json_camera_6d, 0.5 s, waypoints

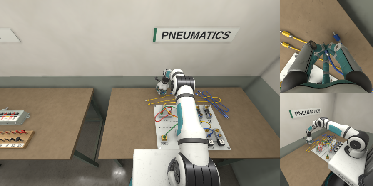R 202 -7 1154, -12 61 78, 97 23 -3, 12, tips 0 -11 143, 9 -2 146, 9 9 145, -11 14 145, -12 -4 146. Base. Camera 933, 0 -64 -77
{"arm": {"position": [0.202, -0.007, 1.154], "rotation": [0.196, -0.758, 0.622, 0.973, 0.228, -0.029], "gripper": 0.012, "thumb": [0.000, -0.011, 0.143], "index": [0.009, -0.002, 0.146], "middle": [0.009, 0.009, 0.145], "ring": [-0.011, 0.014, 0.145], "little": [-0.012, -0.004, 0.146]}, "base": [0.000, 0.000, 0.000]}

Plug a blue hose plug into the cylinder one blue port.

{"arm": {"position": [0.202, -0.022, 1.135], "rotation": [0.195, -0.755, 0.626, 0.974, 0.227, -0.029], "gripper": 0.016, "thumb": [0.000, 0.008, 0.128], "index": [-0.024, 0.008, 0.115], "middle": [-0.012, -0.017, 0.117], "ring": [0.009, -0.013, 0.119], "little": [0.023, 0.008, 0.115]}, "base": [0.000, 0.000, 0.000]}
